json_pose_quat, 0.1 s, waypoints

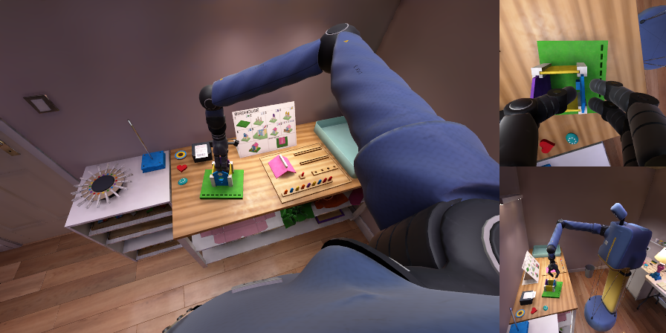R 735 -137 202, -8 0 -100, -89 44 7, 17, tips 0 -21 176, 15 19 178, -15 19 178. Base. Head -22 50. Camera 129 -33 911, 59 -24 -77, -37 -93 0
{"arm": {"position": [0.735, -0.137, 0.202], "rotation": [0.033, 0.527, -0.849, -0.021], "gripper": 0.017, "thumb": [0.000, -0.021, 0.176], "index": [0.015, 0.019, 0.178], "middle": [-0.015, 0.019, 0.178]}, "base": [0.000, 0.000, 0.000], "head": [-0.382, 0.872]}

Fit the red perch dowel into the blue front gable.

{"arm": {"position": [0.714, -0.221, 0.186], "rotation": [0.096, 0.407, -0.908, -0.034], "gripper": 0.018, "index": [0.015, 0.020, 0.178], "middle": [-0.015, 0.020, 0.178]}, "base": [0.000, 0.000, 0.001], "head": [-0.378, 0.865]}
